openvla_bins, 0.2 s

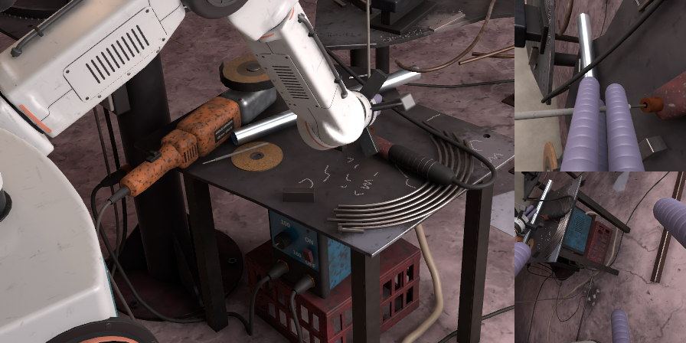R 483 141 853, 7 -16 99, 100 -2 -7, 116. L 206 -119 1530, 39 -16 91, 39 92 0, 9. Camera 1377, -8 -82 -57

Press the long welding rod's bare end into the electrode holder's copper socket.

128 128 128 128 128 128 255 128 132 131 128 128 128 0
